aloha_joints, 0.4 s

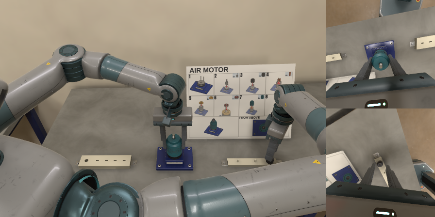R joints 107 67 -120 90 -84 76 -53, 579 -548 912, 0 0 -100, -96 29 0, 40. L joints 95 -10 -98 84 -84 81 109, 501 -206 936, 0 0 -100, -26 97 0, 58. Torso joints 698. Base. Camera -98 -412 1654, 71 28 -65, 32 -94 -6
[1.659, -0.178, -1.717, 1.471, -1.472, 1.416, 1.898, 0.45, 1.872, 1.177, -2.102, 1.569, -1.458, 1.323, -0.928, 0.32, 0.698, 0.000, 0.000, 0.000]

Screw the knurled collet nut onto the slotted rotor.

[1.638, -0.176, -1.693, 1.469, -1.494, 1.442, 1.017, 0.37, 1.872, 1.177, -2.102, 1.570, -1.458, 1.323, -0.928, 0.32, 0.698, 0.000, 0.000, 0.000]
